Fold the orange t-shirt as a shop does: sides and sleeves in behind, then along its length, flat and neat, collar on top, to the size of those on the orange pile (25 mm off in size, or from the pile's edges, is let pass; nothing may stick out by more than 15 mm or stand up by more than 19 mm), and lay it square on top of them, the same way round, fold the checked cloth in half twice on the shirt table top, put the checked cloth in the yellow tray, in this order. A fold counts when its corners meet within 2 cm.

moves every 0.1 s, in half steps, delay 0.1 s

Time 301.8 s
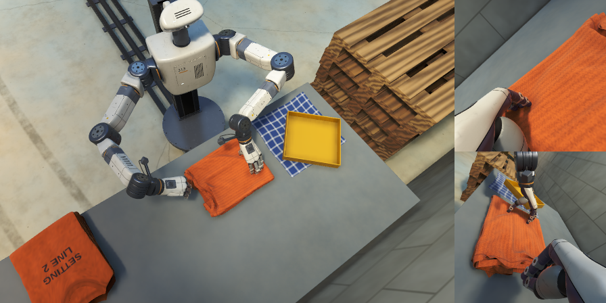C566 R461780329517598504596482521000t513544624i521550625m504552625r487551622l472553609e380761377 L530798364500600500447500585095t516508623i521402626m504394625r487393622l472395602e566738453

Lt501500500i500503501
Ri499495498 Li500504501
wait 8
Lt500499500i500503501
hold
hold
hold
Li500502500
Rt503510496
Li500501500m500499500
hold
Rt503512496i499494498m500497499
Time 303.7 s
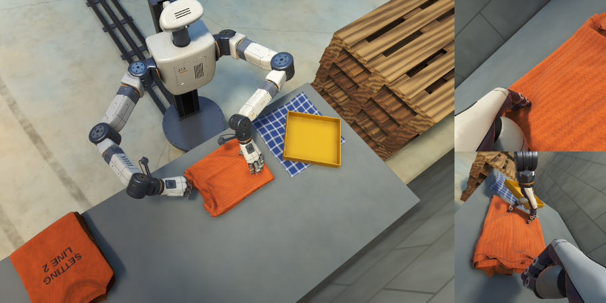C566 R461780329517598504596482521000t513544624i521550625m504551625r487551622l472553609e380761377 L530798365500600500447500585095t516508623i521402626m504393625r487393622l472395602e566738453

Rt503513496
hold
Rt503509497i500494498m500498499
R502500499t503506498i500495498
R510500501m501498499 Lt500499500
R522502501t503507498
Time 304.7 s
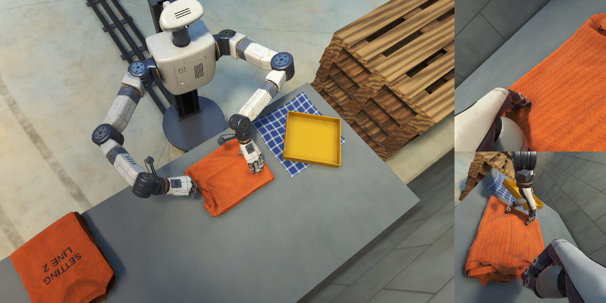C566 R468781330517598504596482521000t513543624i521550625m504552625r487551622l472553609e384761376 L530798365500600500447500585095t516508623i521402626m504393625r487393622l472395602e566738453

R579506511500502500500t503508497 Lm500500501
R581506510t503510497i500495498m500498499
R578504510500502500500e555494491 Li500503501
R579506511500502500500t503510497e551488493 Li500504501
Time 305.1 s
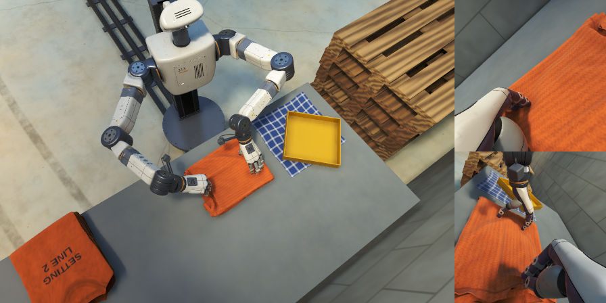C566 R483782332517598504596483520000t513544624i521550626m504552625r487551622l472553609e394762374 L530798364500600500447500585095t516508623i520402626m504393625r487393622l472395602e566738452

R572518511500502500500t502505498i499498499m500499499e545496497
R564536511500502500500t502503499m500499500e543514498
R544546507t502504498e530526499
R526550505t503511496i499495498m500497499e512522500
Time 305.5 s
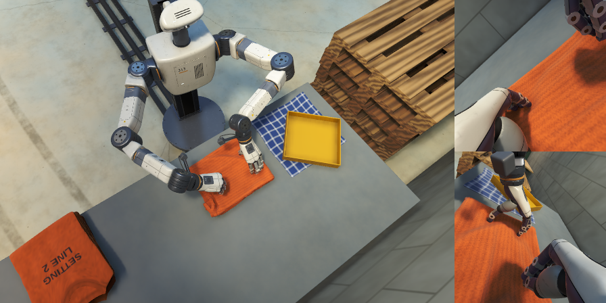C566 R498785335517599504597483518000t513543624i521550625m504552625r487551622l472553609e404761373 L530798365500600500447500585095t516508623i520403626m504394626r487393622l472395602e566738453

R511544503e503522501
R505532501t503512496i500495498e497514502
R503516501e498508501 Li501502501
Rt504511496
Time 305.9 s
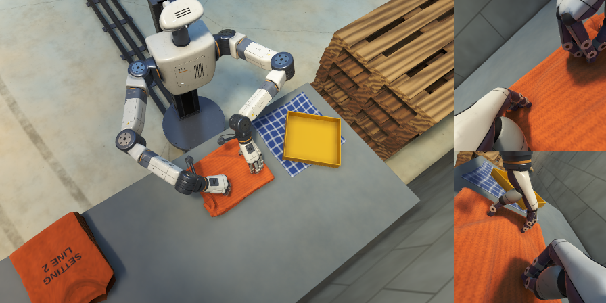C566 R502794336517598504597483518000t512543624i521549625m504551625r487551622l472553609e406765373 L530798364500600500447500585094t516508623i520404626m504394626r487393622l472395602e566737452

Rt503506498i499498499m500499499
Ri499498499 Li500502500
Rt503507498 Li500501500
R499502498t504512496i500495498m500497499 Li500500499m500500499
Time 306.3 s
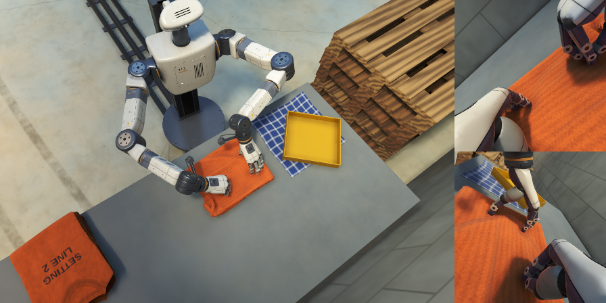C566 R502795336517598503597483518000t512543624i521549625m504551625r487551622l472553609e406766373 L530798365500600500447500585094t516508623i521404627m504394626r487393622l472395602e567737452

R495502496t504513496
R490502492t503511497i500496498 Li501500500
R486502488t503506498i499499499m501499499
R480502486t503503499i499500500 Li500501501
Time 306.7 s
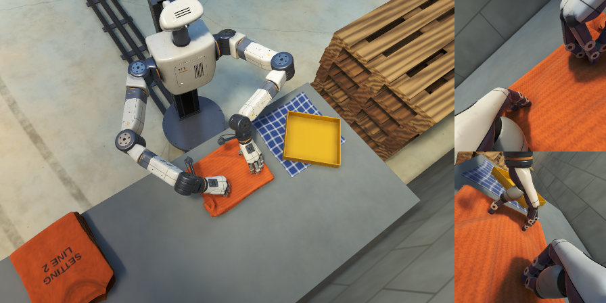C566 R500795335517598503597483518000t512544624i522549625m504551625r487551622l472553609e405766373 L530798365500600500447500585095t516508623i521402626m504393625r487393622l472395602e567738452

R476504484t503503499 Li500502501m499500501
R472504480t503510497i499496498m500497499 Li500502500
R471504478t503514495i499494497 Li500501500
R471504478t504519493i499489496m500495498r500496500l501496500
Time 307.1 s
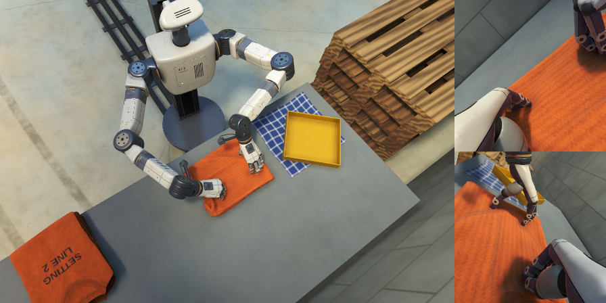C566 R495795331517598503597483518000t513543624i521549625m504552625r487551622l472553609e404767373 L530798365500600500447500585095t516508623i521403626m504393625r487393622l472395602e567738452

R472504480
R469504479
R469504479 Lm500501500
R472502480
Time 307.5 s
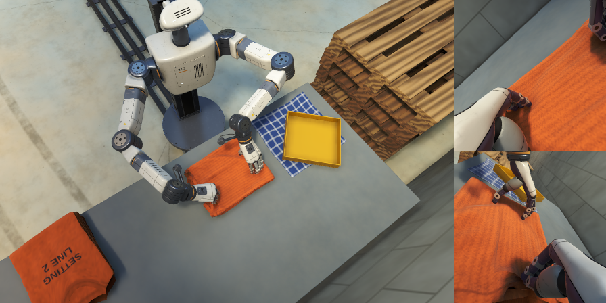C566 R489796327517598503597483518000t512545624i521549625m504552626r487547622l473549609e402767373 L530798365500600500447500585095t516508623i521403626m504393625r487393622l472395602e567738452

R472502480
R472502480
R471502478e493490500
R469502479
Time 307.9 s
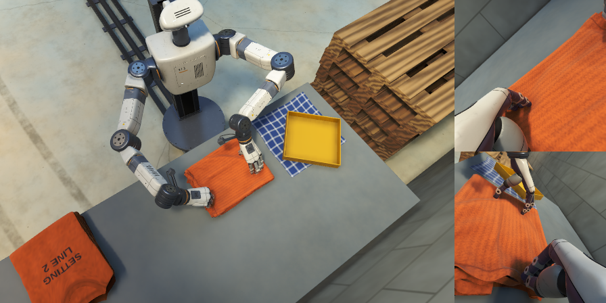C566 R483796323517598504597482518000t512546624i521549625m504552626r487547622l473549609e400767373 L530798365500600500447500585095t516508623i521403626m504394625r487393622l472395602e567738452

R469502479
R472498480
R474490483
R477482485 Li501500500
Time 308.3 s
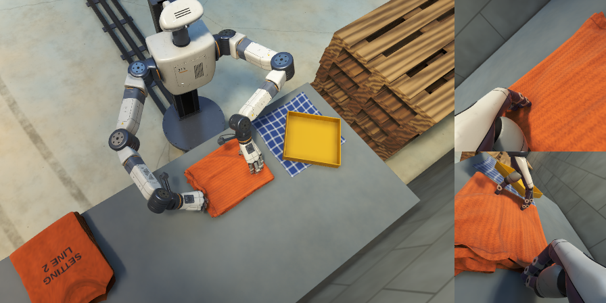C566 R477796319517598504597482518000t512546624i521549625m504552626r487547622l473549609e399766373 L530798364500600500447500585095t516508623i521403626m504394625r487393622l472395602e567738453

R481474491
R485468495t503504499i499498499m500498499r500504500l500504500
R489466497
R490466499
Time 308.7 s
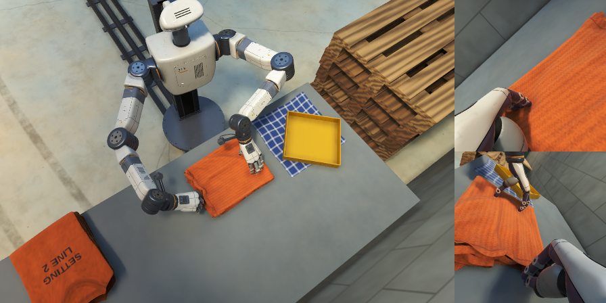C566 R473791317517598503597482518000t512545624i521551626m504552626r487549621l473551609e398763373 L530798365500600500447500585095t516508623i521403626m504394625r487393622l472395602e567738453

R489466497t503508497i500495498m501497498
R489468497t503509496i500494497 Li500501500
R492472498t504510496i499493497
R495478499t504514495i499491497m500495498 Lm499500500
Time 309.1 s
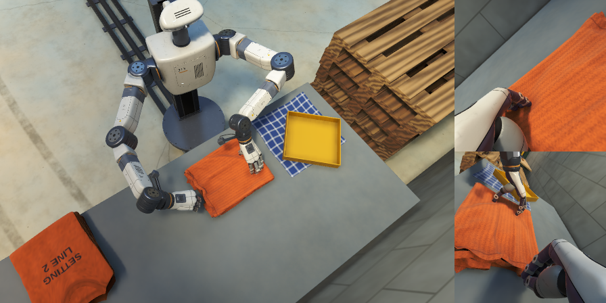C566 R471784317517598503597482518000t513545624i522551625m504552625r487551622l473553609e398760373 L530798365500600500447500585095t516508623i521403626m504394625r487393622l472395602e567738452

R495484499t504516494i499490497
R497488499i499490496 Lt499500500i500502501
Rt503507497i499494497m500496498
Rt503501500i499499499m500498499
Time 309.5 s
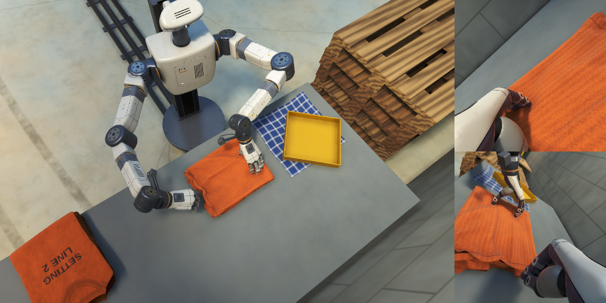C566 R470780317517598503597483518000t512546623i522549625m504553626r487551622l473553609e398758373 L530798365500600500447500585095t515508623i521403626m504394625r487393622l472395602e566738452

hold
Rt503505499i499499499m501498499 Li500501500
Rt503505498 Lt500499500i500500499m500500501
Rt503506498 Li500499500
Rt504508497i500497499m500497499 Li500499500
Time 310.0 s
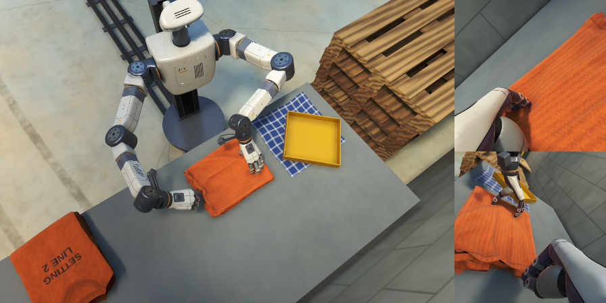C566 R470780317517598503597483518000t512543624i521549625m504552625r487551622l473553609e398758373 L530798365500600500447500585095t515508623i520403626m504394626r487393622l472395602e566738452

Rt504511496i500496498m500497498
Lt501500500
Rt504507498i499498499m500498499 Lm500501499
R499500498t504508498i499497499m500497499 Li501499499
hold
Rt504510497 Li501498499
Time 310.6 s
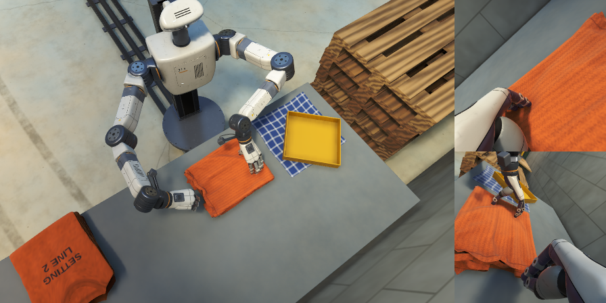C566 R470780317517598504597483518000t512544624i521548625m504552625r487551622l473553609e398758373 L530798365500600500447500585095t516508623i521402626m504394625r487393622l472395602e566738452

Rt504509497 Li500499500
Rt504508497
Li500501501
Rt504508497 Li500502501
Rt504510497 Lm500501501
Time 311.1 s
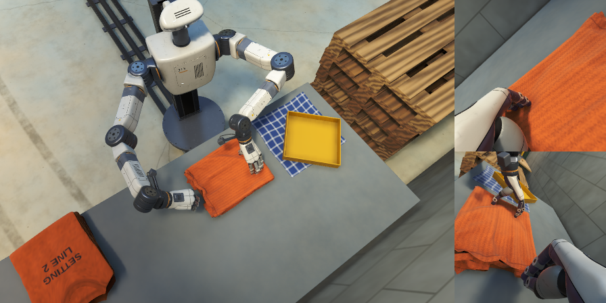C566 R470780316517598503597483518000t512544624i521549625m503552626r487551622l473553609e398758373 L530798365500600500447500585096t516508623i521402626m504393625r487393622l472395602e566738452

Ri500495498 Li500501500
hold
Rt504508497i499496498 Li500500499
Rt503503499i499500499m501498499
hold
Rt504508498i500498499m501497499 Lt499500500
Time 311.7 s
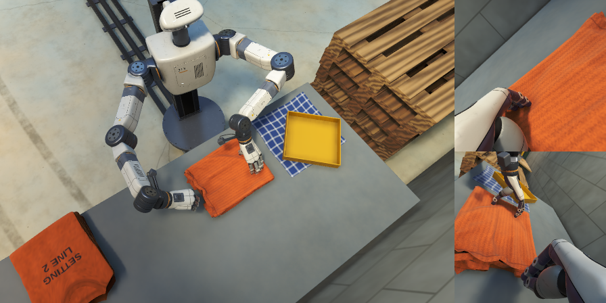C566 R470780316517598503597483518000t512544624i521548625m504552626r487551622l473553609e398758373 L530798365500600500447500585096t516508623i521402626m504394625r487393622l472395602e567738452

Rt504511496i500496498m500497498 Li500502501
Rt504510497i500497499
Rt504505499i500499500m500498499 Lt500499500i500504501
Rt504506498i499499499 Li500504501
Rt504507498i499498499m500497499
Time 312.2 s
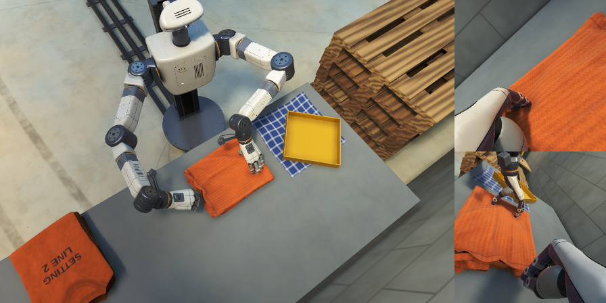C566 R470780316517598503597483518000t512544624i521549625m504552626r487551622l473553609e398758373 L530798364500600500447500585095t515508622i521403626m504394626r487393622l472395602e566738452

Rt504508497i499497498 Li500504501
Rt504509497i500496498
Ri500497498
Rt504508498i500498499
Rt504505499i500499500m501498499 Lt501500500m500500499
hold
Rt504504499i499500500 Lm500499499
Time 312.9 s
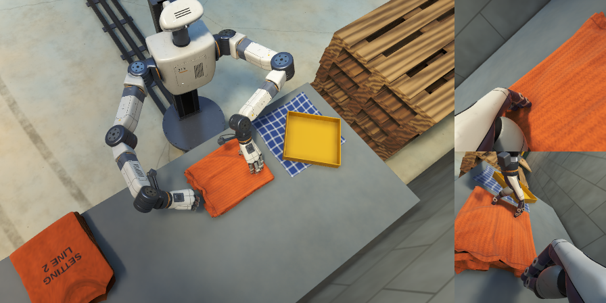C566 R470780316517598503597483518000t512544624i521548625m504552626r487551622l473553609e398758373 L530798364500600500447500585094t516508622i521404626m504394625r487393622l472395602e566738452

R506500503t503506498i499498499 L498500501i500502500m500499500
R512500509t503508497i499496498m500497498 L498492501
R526502517t504510497 L500480500
R538500524e496500500 L500466500t500502501i500503501e499492503
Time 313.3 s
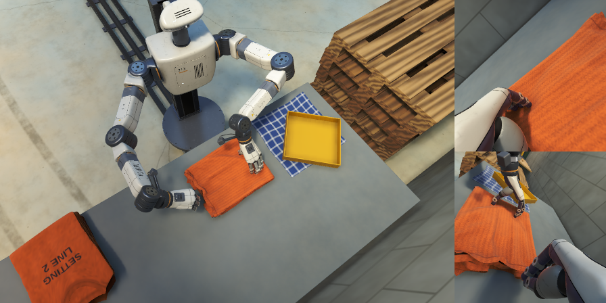C566 R471780317517598504597483518000t512544624i521549625m504552626r487551622l473553609e398758373 L530797365500600500447500585094t516508622i521404626m504394625r487393622l472395602e566737453

R551500535t504509497m500497499 L499460503t499503501i500496500e497476506
R562498542t504507498i500498499 L498456513t499503500i500490498
R555500537m500497499 L496466514t499502500i500489498
R531500521t504505498i500499499m500498499 L498482508
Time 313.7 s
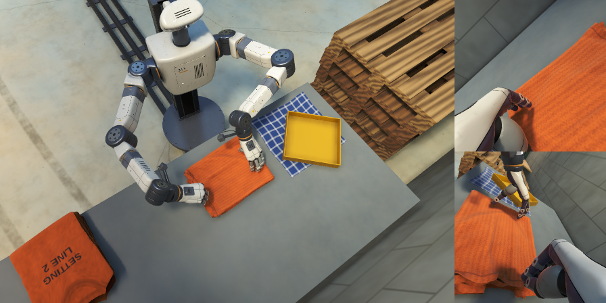C566 R481780324517599503597483518000t512544624i521548625m504552626r487551622l473553609e399758373 L530790366500600500447500585096t515511623i521401626m504393625r487393622l472395602e566733454

Rt504504499i499500500
hold
Rt504507498i500499499m501498499
Rt504511496i500496498m501497498
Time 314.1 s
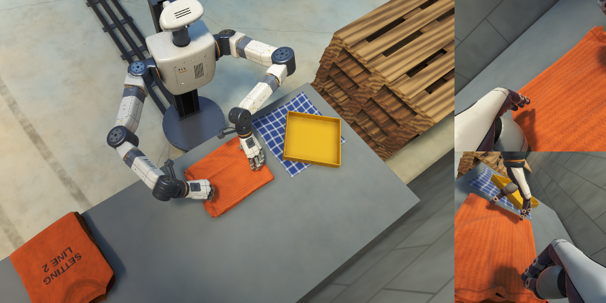C566 R484780326517598503597483518000t512543624i521549625m504552626r487551622l473553609e400759373 L529788367500600501447500585096t515512623i521396625m504393625r487393622l472395602e566732455

hold
R503502501t504507498i500498499m500497499 L499500503500498500500t500490502i500505501m500506501r500505500l500504502
R509504504499500503500t504509497i499498499m500497499 L498500508500494500500i500505501
R519504509 L496498514500490500500i500503500m500506500l500503502
R528504516499500505500t504507498i499499499 L496498521500486500500t500496500i501498499m500504500r500504500
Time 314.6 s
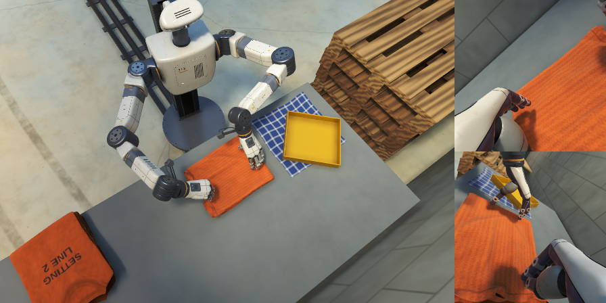C566 R485781327516599503597483518000t512544624i521548625m504552626r487551622l473553609e400759373 L529788367500600500446500584090t515505625i520402627m504398626r488397622l472398603e566732455

R536506521498498508500t504509497i500498499 L493498527500482500500t500497500m500504500r500504500
R545508525497498511500t505510497i500497499 L490498534500476500500i501494498m500505500r500504500l500502501
R550510526497498511500 L488498539500472500500t500497500i500492498m500505500r500504500l500503502
R554512528497498511500t504507498i500499499 L487498540500470500500t500497500i500492498m500505500r500504500
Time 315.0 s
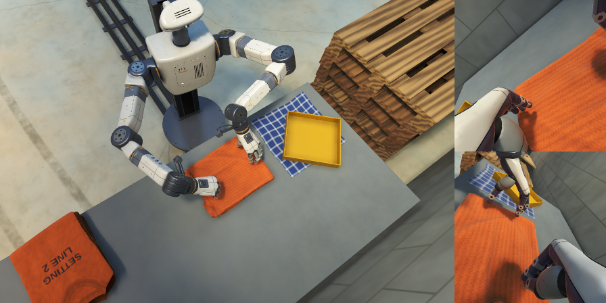C566 R492782330511599502597489519000t511544624i521548625m504552626r487551622l473553609e405758373 L528787372500600500436500577082t515501625i521404627m504403625r488402622l472399604e566731455

R554514528497498511500t504508498e540486502 L488500539500472500500t500497500m500505500r500504500l500503501
R551518528497498511500t504507498 L487504538500474500500t500497500i500497499m500505500r500504500l500505502
R542526524498498508500t504506499m500498499 L490514534502478499500t500497500m500505500r500504500l500505502
R531540517499498505500t504505499i499500500 L492528526502482499500m500505500r500504500l500506502
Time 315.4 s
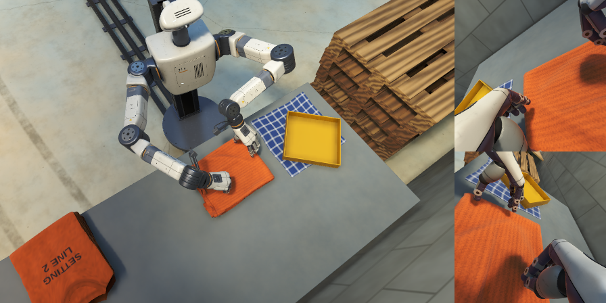C566 R502785336503600501598497521000t512544624i521548625m504552626r487551622l473553609e413756373 L525787381500600499422500562079t515497625i521397625m504409625r488406622l473406607e565728455

R519548509 L495540515502488499500t500497500m500505500r500504500l500505501e495508491
R509546504499500503500t504503499i500501500 L499540505m500505500r500504500
R503538501t504507498i500498499m500497499 L498534501t500497500m500505500r500505500l499500499
R500528500t504508498i500497499 L500526500m500505500r500505500l499498499
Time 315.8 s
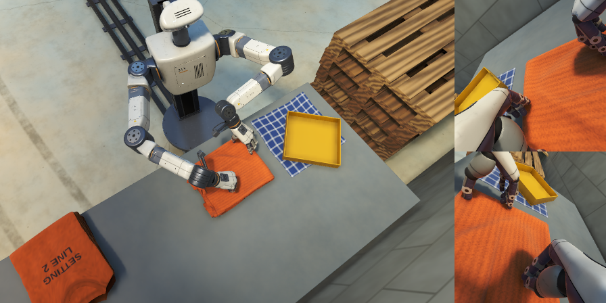C566 R507794339500600500598500522000t512543624i521549625m504552626r487551622l473553609e417760373 L524794384500600500416500555073t515494625i521397625m504415625r488411622l474416611e564730453

R500520500t505519493i499491496m501495497r500496500l500496500 L500518500t500497500m500505500r500505500l499497498
Rm501495497 Lm500505500r500505500l499497498
Lt500497500m500505500r500505500l499492498
Lm500505500r500505500
